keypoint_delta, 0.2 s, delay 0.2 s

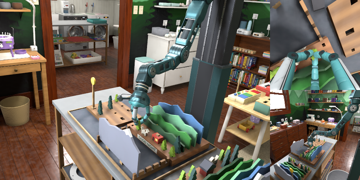R 49 564 959, -1 100 0, 39 1 92, 6, tips 0 -14 151, 4 2 148, -13 8 152. Base. Camera 645, 3 39 92, 100 -6 0

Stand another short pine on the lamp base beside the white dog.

R500502500495499485508499515t500492500i511506503m493504500 B500500500
